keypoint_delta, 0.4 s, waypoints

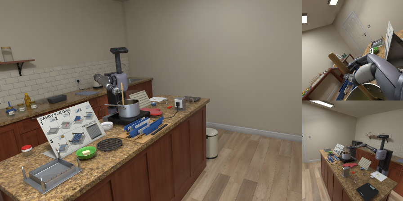R -287 361 1768, 91 6 -41, -41 3 -91, 10, tips 13 24 105, 21 47 105, 6 47 105, -9 37 46. Base. Camera 657, -2 26 97, 100 8 0

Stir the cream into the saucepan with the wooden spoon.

R596501509496499490504499508t504527489i496486494m498486492r500500500 B500500500
